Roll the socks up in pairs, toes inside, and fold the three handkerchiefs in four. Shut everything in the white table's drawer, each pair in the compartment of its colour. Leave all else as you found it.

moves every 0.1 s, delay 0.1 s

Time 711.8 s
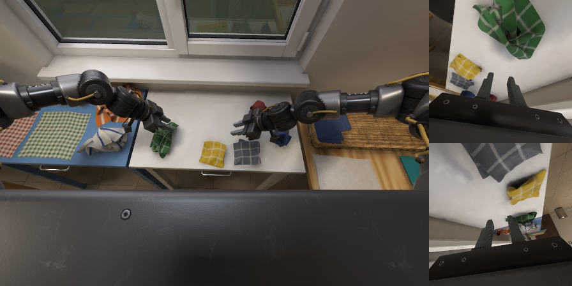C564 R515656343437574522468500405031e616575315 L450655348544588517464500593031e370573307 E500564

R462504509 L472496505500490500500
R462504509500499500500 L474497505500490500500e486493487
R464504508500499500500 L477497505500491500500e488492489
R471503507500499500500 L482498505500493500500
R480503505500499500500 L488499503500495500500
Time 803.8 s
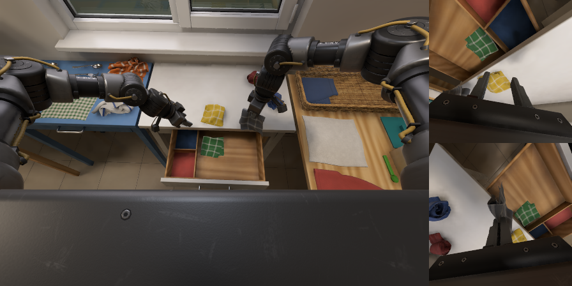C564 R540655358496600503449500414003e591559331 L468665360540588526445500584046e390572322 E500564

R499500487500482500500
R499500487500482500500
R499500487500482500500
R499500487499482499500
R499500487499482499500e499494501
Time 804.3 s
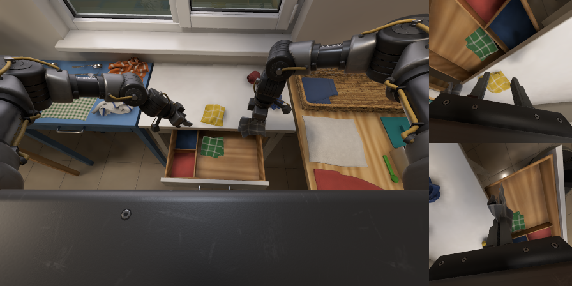C564 R539655351496600502481501402003e592558331 L468665360540588526445500584046e390572322 E500564

R499500487500482500500
R499500487500482500500
R500501486499482499500
R500502486499482499500
R500503487499482499500
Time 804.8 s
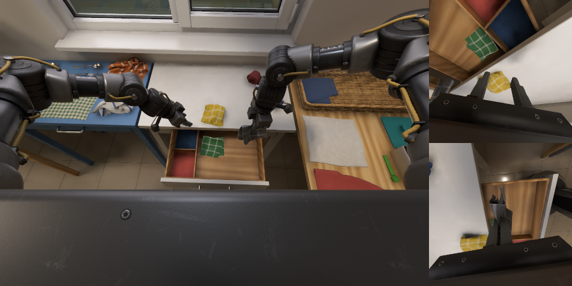C564 R539655344497600499514500401003e592556331 L468665360540588526445500584046e390571322 E500564

R499503487499482499500
R499504486499482499500
R500505486500482499500
R500506486500482499500e493499502
R500506487499482499500
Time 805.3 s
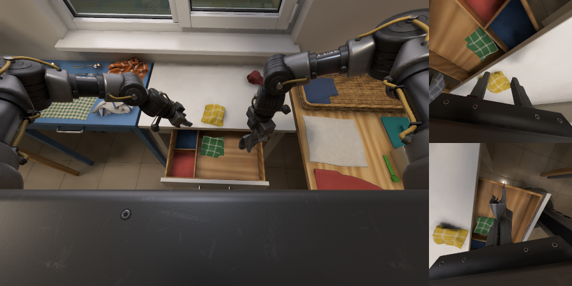C564 R539657337500600498546498411003e591556331 L468665360540588526445500584046e390571322 E500564

R500506487499482498500
R499507487499482499500
R499507488499482499500
R500507488500482499500
R501508488500482499500
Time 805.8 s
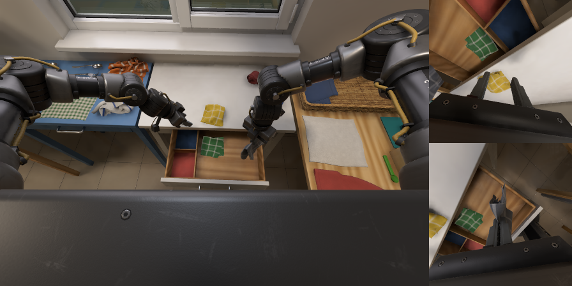C564 R538661330503600497573496432003e587557332 L468665360540588526445500584046e390572322 E500564

R500508489499482499500
R499508489499482499500
R500509490499482498500
R501511490498482498500
R501513490498482498500
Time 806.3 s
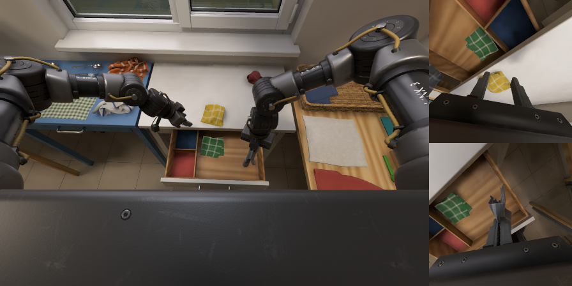C564 R539666324506600497591493460003e583560333 L468665360540588526445500584046e390572322 E500564

R502515491498482497500
R502516491497483497500
R501517492497483497500e493518498
R501514494498486498500
R502510495499491499500
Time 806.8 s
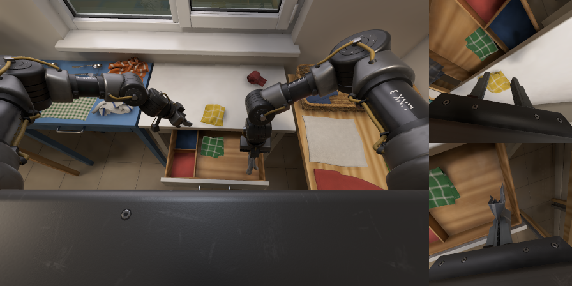C564 R539674319513599494599487492003e578567333 L468665360540588526445500584046e390571322 E500564

R501505498500496500500
R500502499500498500500
hold
hold
hold
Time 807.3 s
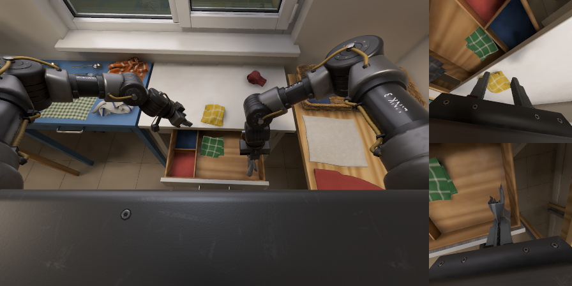C564 R539676319513599495599486498003e576569332 L468665360540588526445500584046e390571322 E500564

hold
hold
R501505500500500497500
R501511500500501495500
R501516500499501493500
